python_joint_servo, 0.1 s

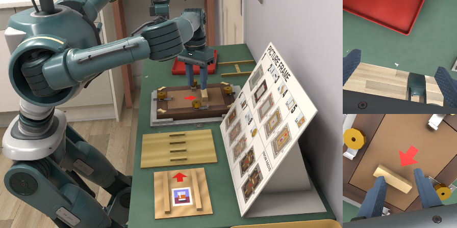R joints 104 10 -101 88 -76 82 30, 440 21 82, 0 -1 -100, -73 69 0, 41. L joints 112 75 -92 123 106 -103 50, 345 312 154, 0 0 -100, 0 -100 0, 110. Torso joints 329. Base. Camera 371 -1265 662, -1 88 -47, 100 -2 -8
right.servo_j([1.822, 0.170, -1.766, 1.543, -1.318, 1.437, 0.519])
right.gripper.move(0.041)
left.servo_j([1.951, 1.306, -1.601, 2.148, 1.844, -1.796, 0.872])
left.gripper.move(0.110)
torso.move(0.329)
base.move(0.000, 0.000, 0.000)

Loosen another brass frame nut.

right.servo_j([1.842, 0.202, -1.738, 1.781, -1.328, 1.424, 0.524])
right.gripper.move(0.039)
